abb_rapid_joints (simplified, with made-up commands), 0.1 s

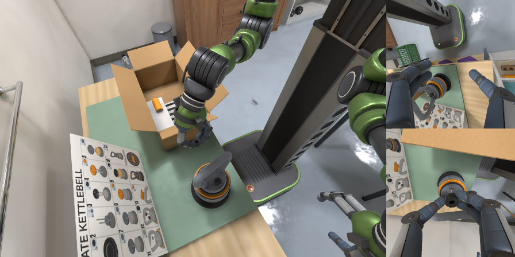R joints -36 6 104 -9 -71 -155, 479 65 274, -3 13 -99, -97 -23 0, 18, tips 0 -17 145, 12 18 146, -12 18 147. L joints 46 -14 125 -6 -97 -157, 264 391 263, -15 -40 -90, 30 85 -43, 70, tips 0 44 145, 12 -43 147, -12 -43 147. Torso joints 780. Base. Camera 575 333 776, -18 -52 -83, -92 40 -5
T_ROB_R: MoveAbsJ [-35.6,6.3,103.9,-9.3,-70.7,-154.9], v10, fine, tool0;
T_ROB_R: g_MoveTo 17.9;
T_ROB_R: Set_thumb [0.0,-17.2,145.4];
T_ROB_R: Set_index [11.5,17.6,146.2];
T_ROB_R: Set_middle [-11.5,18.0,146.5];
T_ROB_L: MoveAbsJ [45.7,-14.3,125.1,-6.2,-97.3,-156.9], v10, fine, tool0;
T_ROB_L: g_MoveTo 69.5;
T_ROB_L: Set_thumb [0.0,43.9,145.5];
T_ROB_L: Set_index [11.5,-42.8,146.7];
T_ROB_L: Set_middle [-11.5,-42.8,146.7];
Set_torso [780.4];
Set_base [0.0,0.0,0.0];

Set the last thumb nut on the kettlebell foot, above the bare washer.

T_ROB_R: MoveAbsJ [-36.5,6.9,98.7,-1.7,-63.6,-163.1], v400, fine, tool0;
T_ROB_R: g_MoveTo 2.8;
T_ROB_R: Set_thumb [0.0,-5.1,140.9];
T_ROB_R: Set_index [11.5,8.5,142.9];
T_ROB_R: Set_middle [-11.5,6.4,142.6];
T_ROB_L: g_MoveTo 70.0;
T_ROB_L: Set_thumb [0.0,44.0,145.5];
T_ROB_L: Set_index [11.5,-43.1,146.7];
T_ROB_L: Set_middle [-11.5,-43.1,146.7];
